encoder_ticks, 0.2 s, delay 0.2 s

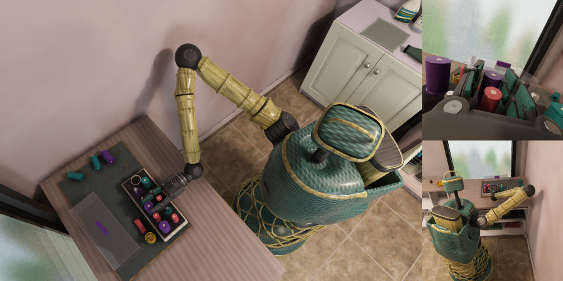R joints 124 40 45 136 -16 63 128, 707 -31 113, 89 46 0, 46 -89 0, 45. Torso joints 413. Base. Camera 571 294 1212, -14 -45 -88, -97 25 3
3460,2505,2556,3597,1867,2763,3499,45,413,0,0,2048

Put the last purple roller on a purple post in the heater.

3521,2512,2564,3600,1938,2728,3490,45,413,0,0,2048
